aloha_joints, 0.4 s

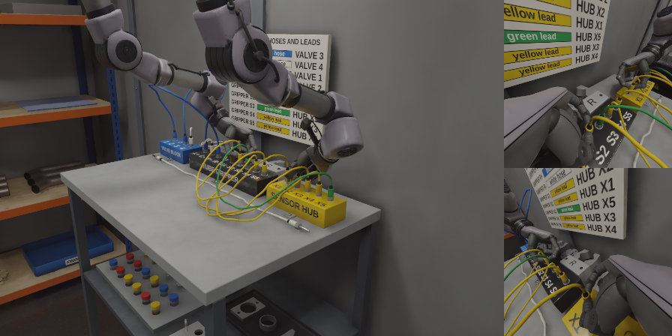R joints 18 1 52 57 -68 -34, 439 -95 951, -43 58 -69, 86 50 -11, 2, tips 15 33 109, 22 55 111, 5 45 63, -12 43 55, -28 40 51. L joints 13 -1 61 48 -67 -31, 440 95 951, -38 -51 -78, -87 48 11, 2, tips 15 -33 108, 22 -56 110, 5 -45 63, -12 -43 56, -28 -40 51. Torso joints 766. Base. Camera -277 -797 1309, 61 72 -32, 76 -65 1
[0.234, -0.017, 1.070, 0.841, -1.161, -0.536, 0.02, 0.015, -0.033, 0.108, 0.022, -0.056, 0.110, 0.005, -0.045, 0.063, -0.012, -0.043, 0.056, -0.028, -0.040, 0.051, 0.313, 0.020, 0.908, 0.990, -1.190, -0.586, 0.02, 0.015, 0.033, 0.109, 0.022, 0.055, 0.111, 0.005, 0.045, 0.063, -0.012, 0.043, 0.055, -0.028, 0.040, 0.051, 0.766, 0.000, 0.000, 0.000]

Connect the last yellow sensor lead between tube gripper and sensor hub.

[0.243, -0.014, 1.034, 0.852, -1.144, -0.559, 0.00, 0.021, -0.063, 0.089, 0.020, -0.029, 0.086, 0.005, -0.045, 0.064, -0.012, -0.043, 0.057, -0.028, -0.040, 0.052, 0.329, 0.020, 0.852, 1.003, -1.170, -0.623, 0.00, 0.021, 0.064, 0.088, 0.020, 0.028, 0.086, 0.005, 0.045, 0.064, -0.012, 0.043, 0.057, -0.028, 0.040, 0.052, 0.765, 0.000, 0.000, 0.000]
